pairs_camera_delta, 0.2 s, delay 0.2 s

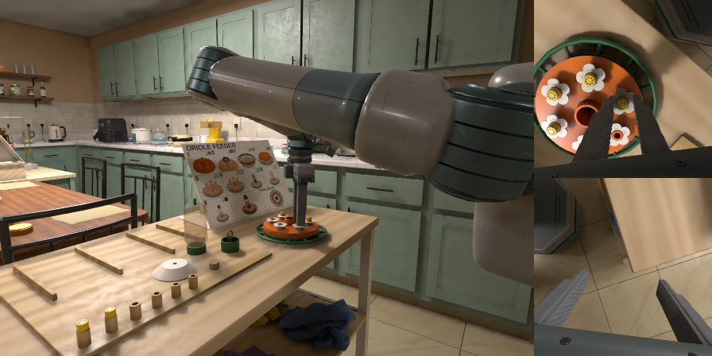R 424 -39 1106, -21 98 6, -46 -15 87, 97. L 92 119 924, 0 99 17, 16 17 -97, 28. Base. Camera 1154, 0 -99 -17

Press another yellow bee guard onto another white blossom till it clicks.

R: position x=+0 y=+0 z=+0 rotation rx=+0.0 ry=+0.0 rz=-0.1 | L: position x=+0 y=-7 z=-1 rotation rx=-0.1 ry=+0.0 rz=+0.0 grip=-1 | base forward=+0 left=+0 turn_left=+0.0
